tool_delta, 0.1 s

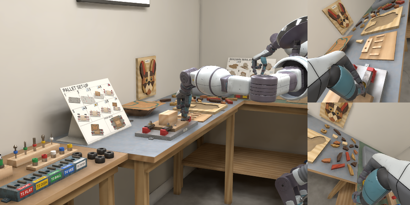R 739 331 2927, 0 100 0, -75 1 66, 14, tips 22 34 153, 23 82 155, 8 55 93. L 162 481 2253, -1 100 1, 36 1 -93, 0, tips 26 -45 153, 24 -72 155, 9 -56 79. Base. Camera 555, 0 18 98, 100 1 0

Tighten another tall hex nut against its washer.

R500500500500500500501t500500500i500500500m500500499 L500500500500500500501t497464483i508537481m500500500 B500500500
